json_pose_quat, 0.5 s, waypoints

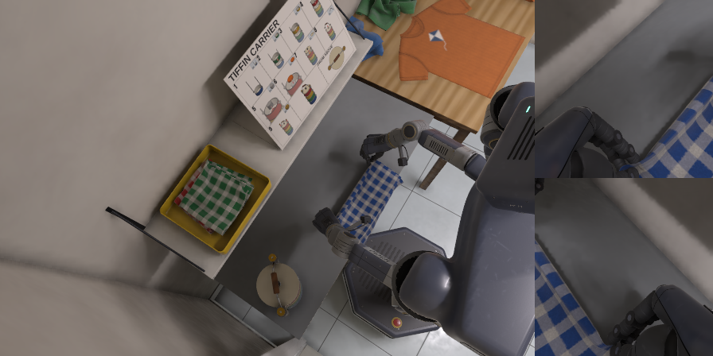R 363 -216 63, 0 10 -100, 91 41 4, 0, tips 15 39 126, 25 49 125, 7 51 126, -10 43 56, -22 42 51. L 362 63 62, -2 -14 -99, -93 37 -3, 0, tips 16 -37 124, 25 -50 126, 6 -50 124, -10 -43 56, -22 -42 51. Base. Camera 206 372 1484, 29 -21 -93, -82 -56 -13
{"right": {"position": [0.363, -0.216, 0.063], "rotation": [0.027, -0.540, -0.841, -0.040], "gripper": 0.000, "thumb": [0.015, 0.039, 0.126], "index": [0.025, 0.049, 0.125], "middle": [0.007, 0.051, 0.126], "ring": [-0.010, 0.043, 0.056], "little": [-0.022, 0.042, 0.051]}, "left": {"position": [0.362, 0.063, 0.062], "rotation": [0.046, 0.561, -0.825, 0.051], "gripper": 0.000, "thumb": [0.016, -0.037, 0.124], "index": [0.025, -0.050, 0.126], "middle": [0.006, -0.050, 0.124], "ring": [-0.010, -0.043, 0.056], "little": [-0.022, -0.042, 0.051]}, "base": [0.000, 0.000, 0.000]}

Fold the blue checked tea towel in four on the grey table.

{"right": {"position": [0.399, -0.217, 0.046], "rotation": [0.018, -0.568, -0.821, -0.050], "thumb": [0.017, 0.061, 0.118], "index": [0.021, 0.041, 0.122], "middle": [0.005, 0.040, 0.121], "little": [-0.021, 0.041, 0.052]}, "left": {"position": [0.399, 0.064, 0.045], "rotation": [0.037, 0.592, -0.802, 0.063], "thumb": [0.017, -0.054, 0.118], "index": [0.021, -0.041, 0.122], "middle": [0.005, -0.043, 0.120], "ring": [-0.010, -0.042, 0.056], "little": [-0.021, -0.042, 0.051]}}
